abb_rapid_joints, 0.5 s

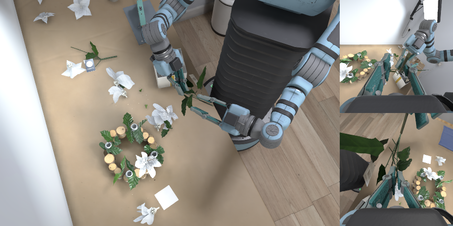R joints 19 31 108 64 -100 -50, 415 -220 294, 25 52 -82, 94 -33 8, 3. L joints 51 -14 40 69 -88 -58, 476 -134 371, -16 -97 -20, -87 4 49, 31. Torso joints 477. Camera 869 -63 1230, -35 -16 -92, -39 92 -1
T_ROB_R: MoveAbsJ [19.0,31.2,108.2,63.9,-100.1,-50.2], vmax, fine, tool0;
T_ROB_R: g_MoveTo 3.4;
T_ROB_L: MoveAbsJ [50.9,-14.4,39.6,69.3,-88.4,-58.4], vmax, fine, tool0;
T_ROB_L: g_MoveTo 30.6;
Set_torso [477.3];

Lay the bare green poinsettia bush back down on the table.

T_ROB_R: MoveAbsJ [19.0,31.1,108.3,63.8,-100.1,-50.1], vmax, fine, tool0;
T_ROB_R: g_MoveTo 0.0;
T_ROB_L: MoveAbsJ [49.0,-8.8,46.7,71.7,-92.8,-54.6], vmax, fine, tool0;
T_ROB_L: g_MoveTo 30.5;
